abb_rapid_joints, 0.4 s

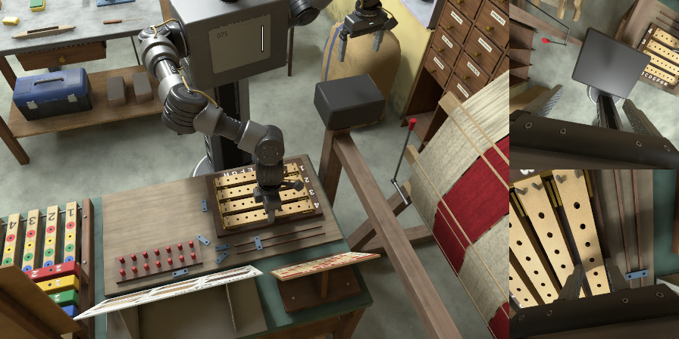R joints 100 8 -118 73 -68 17 -102, 604 -124 58, 0 0 -100, 98 -21 0, 42. L joints 156 32 -123 115 -76 51 162, 409 264 395, 0 0 -100, -2 -100 0, 110. Torso joints 681. Base. Camera 1230 -436 1129, -58 25 -78, 42 91 -2
T_ROB_R: MoveAbsJ [99.8,8.2,-117.6,73.1,-67.5,16.6,-102.3], vmax, fine, tool0;
T_ROB_R: g_MoveTo 41.8;
T_ROB_L: MoveAbsJ [155.9,32.3,-123.3,114.7,-75.5,51.0,161.5], vmax, fine, tool0;
T_ROB_L: g_MoveTo 110.0;
Set_torso [681.5];
Set_base [0.0,0.0,0.0];

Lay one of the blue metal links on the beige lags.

T_ROB_R: MoveAbsJ [101.1,14.1,-116.2,73.6,-70.4,16.7,-94.6], vmax, fine, tool0;
T_ROB_R: g_MoveTo 55.8;
T_ROB_L: MoveAbsJ [155.8,32.2,-123.3,114.7,-75.5,51.0,161.6], vmax, fine, tool0;
